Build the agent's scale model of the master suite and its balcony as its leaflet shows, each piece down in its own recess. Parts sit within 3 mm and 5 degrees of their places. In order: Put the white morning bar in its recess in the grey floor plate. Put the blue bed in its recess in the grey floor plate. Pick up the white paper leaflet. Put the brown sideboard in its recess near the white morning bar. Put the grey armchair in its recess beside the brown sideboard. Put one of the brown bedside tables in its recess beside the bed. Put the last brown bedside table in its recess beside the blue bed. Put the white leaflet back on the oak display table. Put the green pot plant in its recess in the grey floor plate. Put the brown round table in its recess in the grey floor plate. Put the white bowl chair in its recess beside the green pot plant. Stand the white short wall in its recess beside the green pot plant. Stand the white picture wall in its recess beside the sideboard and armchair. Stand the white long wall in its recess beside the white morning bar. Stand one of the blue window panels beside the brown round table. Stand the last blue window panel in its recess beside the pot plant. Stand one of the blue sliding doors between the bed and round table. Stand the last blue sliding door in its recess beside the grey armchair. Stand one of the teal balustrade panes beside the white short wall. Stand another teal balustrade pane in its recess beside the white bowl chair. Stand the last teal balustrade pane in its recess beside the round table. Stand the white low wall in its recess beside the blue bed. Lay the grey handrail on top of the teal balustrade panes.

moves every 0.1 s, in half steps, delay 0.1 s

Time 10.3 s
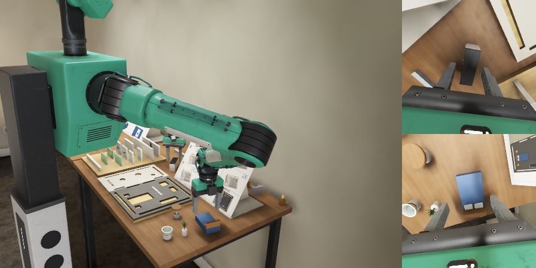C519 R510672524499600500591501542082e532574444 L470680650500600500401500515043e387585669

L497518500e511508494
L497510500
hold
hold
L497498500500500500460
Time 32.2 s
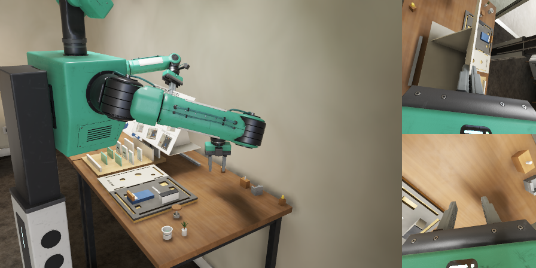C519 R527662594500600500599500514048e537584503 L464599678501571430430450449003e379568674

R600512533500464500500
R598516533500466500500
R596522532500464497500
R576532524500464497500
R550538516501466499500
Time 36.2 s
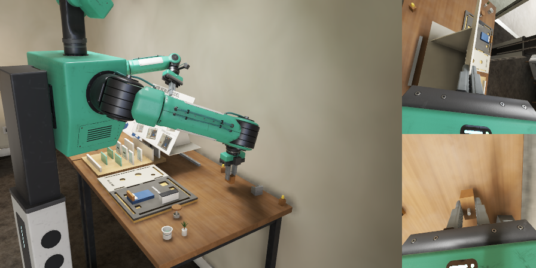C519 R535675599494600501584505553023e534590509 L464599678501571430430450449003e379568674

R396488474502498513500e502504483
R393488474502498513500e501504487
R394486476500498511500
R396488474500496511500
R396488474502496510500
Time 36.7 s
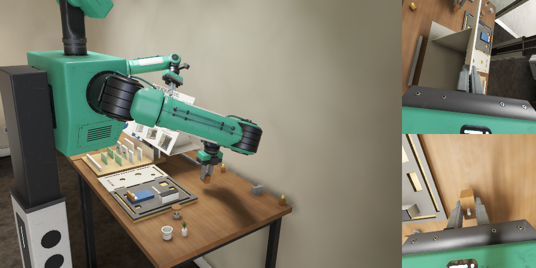C519 R503671591483598502582513556023e535591502 L464599678501571430430450449003e379568674

R396490474503498511500
R403492475502498513500
R416496479500498511500
R437504485500498508500
R460508490
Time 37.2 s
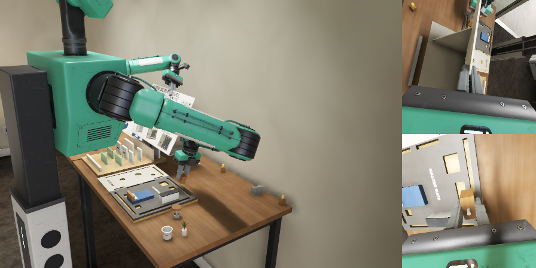C519 R478670585473596503579520558023e533596502 L464599678501571430430450449003e379568674

R480506492
hold
hold
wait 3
R501498499
hold
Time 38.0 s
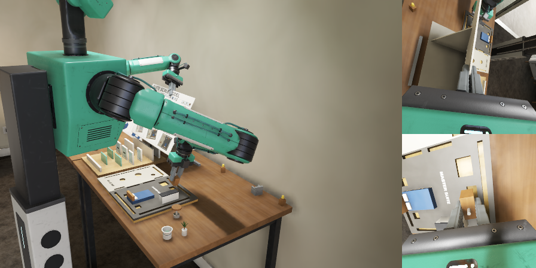C519 R474671584472596503579521558023e533597502 L464599678501571430430450449003e379568674

hold
R500500497
hold
R499502499
R499512499
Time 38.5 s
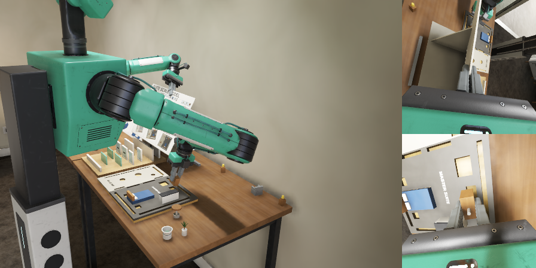C519 R475672584472596503579521558023e533598502 L464599678501571430430450449003e379568674

R497524500499500501500
R497524500
R499516499
R500512497
R500510497
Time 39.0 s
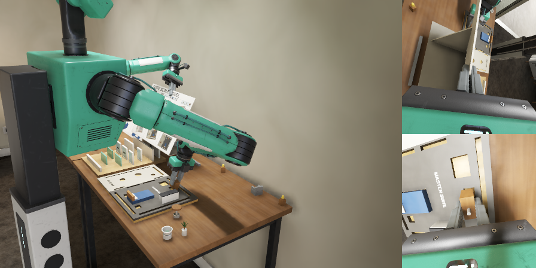C519 R474678585472596502578522558023e531600503 L464599678501571430430450449003e379568674

hold
R503500497
R506500497
R506502497501500499500
R503504497498500485500e501490523
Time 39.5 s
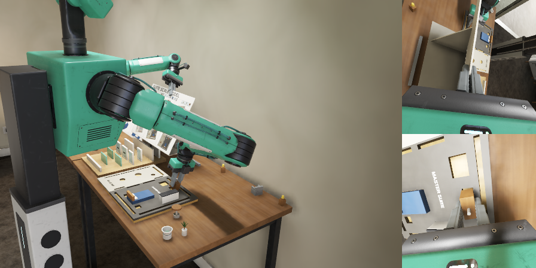C519 R475679585471596503578521558023e531601502 L463599678501571430430450449003e379568674

R500508497496500469500
R497514497494500462500
R496516499496500463500
R499510499496500478500
hold
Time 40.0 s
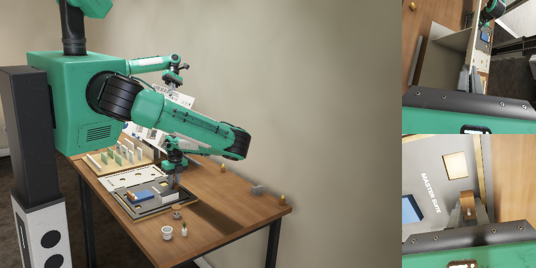C519 R474681585500600499581501558023e529600514 L463599678501571430430450449003e380568674

hold
hold
R501502496501500499513
hold
R500500497
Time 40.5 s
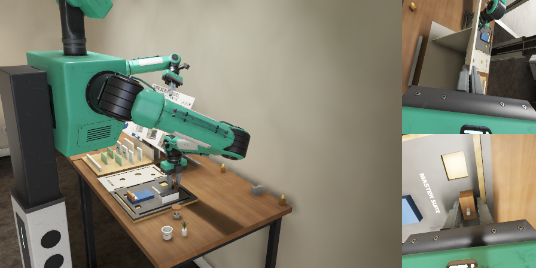C519 R474682585500600499581501558036e529600514 L464599678501571430430450449003e380568674

hold
R499490499
R499452499
R507420498
R545438498500504500500
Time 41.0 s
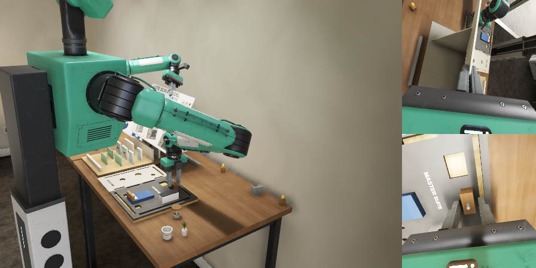C519 R475672585500600499581500558036e531596513 L463599678501571430430450449003e379568674

R588474499500506500528
R609496500500506500500
R612500500500508500500
R609502500500508500500
R608502501500508500500
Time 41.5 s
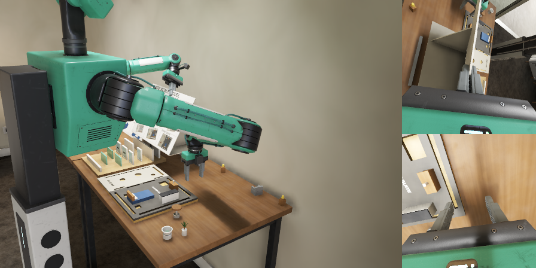C519 R502670586499600499585501553064e536589502 L464599678501571430430450449003e379568674

R609500500501506499500
R609500500501506499500
R608502501500508500500
R609500500501508499500
R609500500500508497500
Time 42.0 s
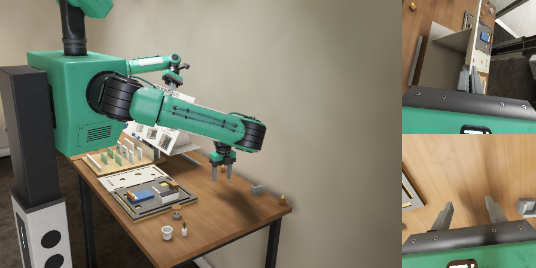C519 R530670587499600500588501547064e538586498 L464599678501571430430450449003e379568674

R609502500500508497500
R608502501501506499500
R603502500501506499500
R591504499499508499500
R571504500499506499500
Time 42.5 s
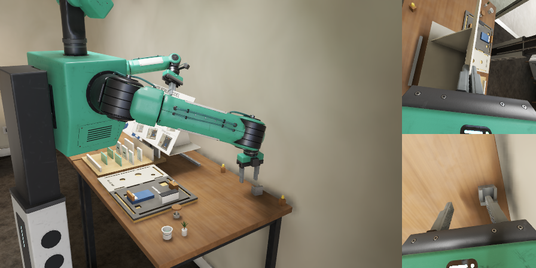C519 R562672588499600500592501540064e537586502 L464599678501571430430450449003e379568674

R538502500501504499500
hold
hold
hold
R499498499
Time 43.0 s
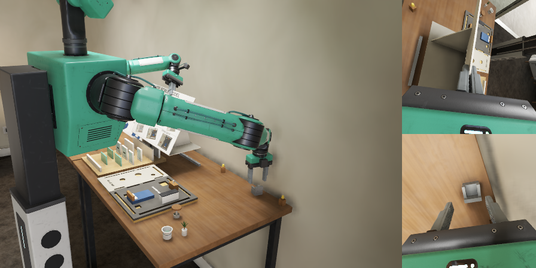C519 R567672588500600500592500539064e537586503 L464599678501571430430450449003e379568674

hold
R497498500
R497498500
hold
hold
R504508504505500486503
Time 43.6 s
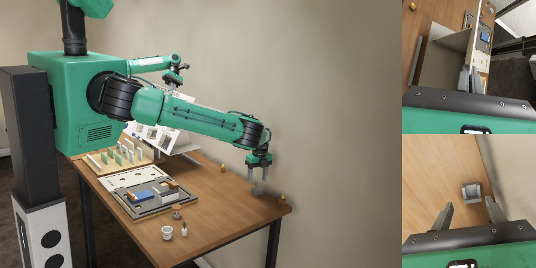C519 R567672588500600500592500539064e537586504 L464599678501571430430450449003e379568674

R510520512510500474500e499504501
R505538510509500481500e495512509
R499550501
R497544497
R500528497
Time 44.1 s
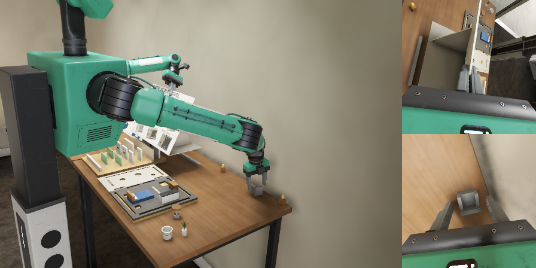C519 R568683590512599505592487538067e535590505 L464599678501571430430450449003e379568674

R499514499
hold
hold
R499496499500500500460
R499496499500500500460
R499496499501500499460
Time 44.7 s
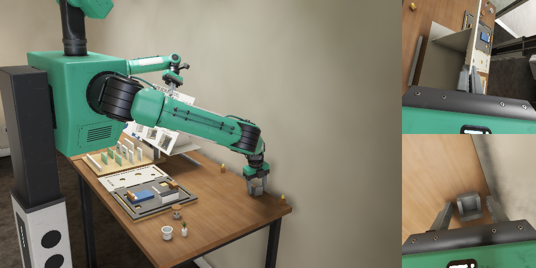C519 R568685590512599505592487538050e535591505 L464599678501571430430450449003e379568674

R497498497501500499460
hold
hold
hold
R496484496
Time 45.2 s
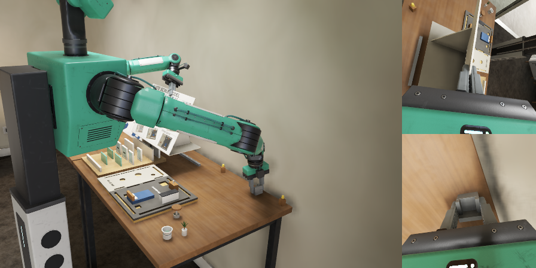C519 R568685590513599506592486538040e535591505 L464599678501571430430450449003e379568674

R488472495499498501500
R470466497496486502500
R448466501494472503500
R432472503493466505500
R424480503493466505500
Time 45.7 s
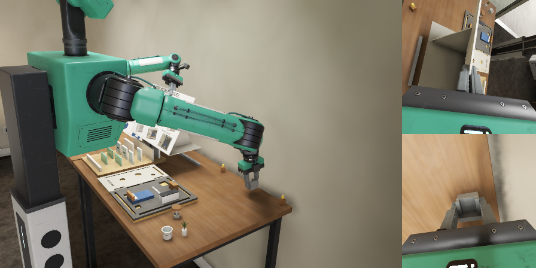C519 R558677590510599504583489554040e537587502 L464599678501571430430450449003e379568674

R421486503492466503500
R421488503492466503500
R421488503492466503500
R422488504492466503500
R422490504493464502500
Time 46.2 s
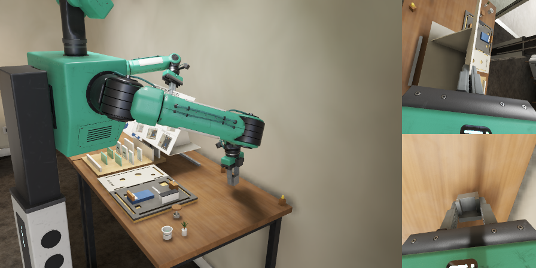C519 R537674591507600499561496579040e537585504 L464599678501571430430450449003e379568674

R421490503493464502500
R422488502492466500500
R422488504492466500500
R424488506493466499500
R424490503491466498500
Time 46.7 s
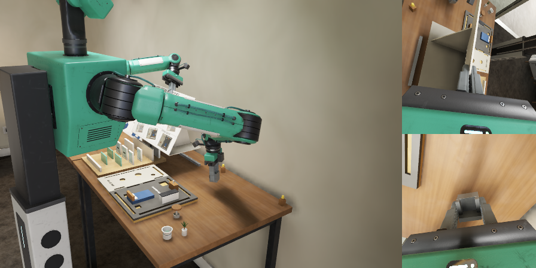C519 R515671593509599495531502595040e536584511 L464599678501571430430450449003e379568674

R424490503491466498500
R424488503493466499500
R424488503493466499500
R425488504493466496500
R425488504493466496500
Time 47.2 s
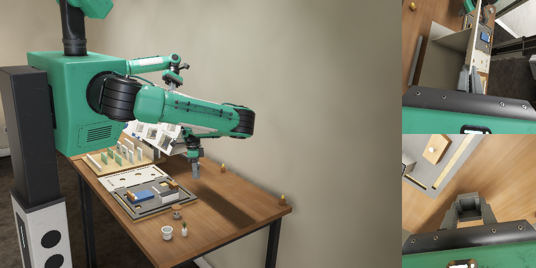C519 R494669594514599491499509600040e532583523 L464599678501571430430450449003e379568674

R425490504493466496500
R425490504494466495500
R425490504496466496500
R425496504496466496500
R427500506495464493500
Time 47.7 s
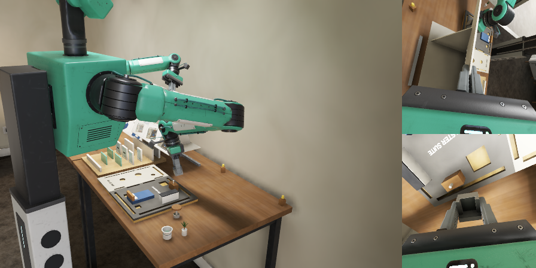C519 R476667596521597491470515594040e526583535 L463599678501571430430450449003e379568674

R436506504495466493500
R449514502497468494500
R467522500498476496500
R482526499499486499500
R493516499500494500500
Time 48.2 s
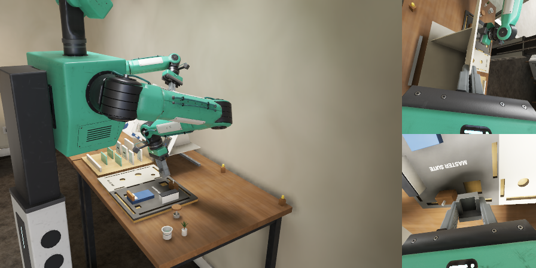C519 R461672597528596495445521581040e516585548 L463599678501571430430450449003e379568674

hold
hold
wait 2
R500498494
hold
hold
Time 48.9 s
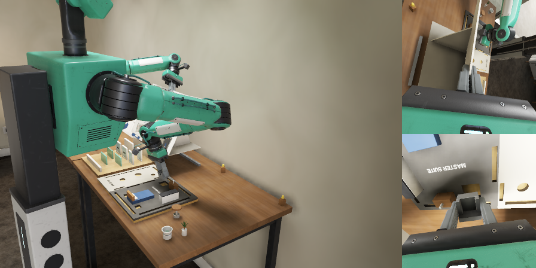C519 R461673597528596495445520581040e516586548 L463599678501571430430450449003e379568674

hold
R500512497499500499500
R497526497
R497526497499500499500
R500518497
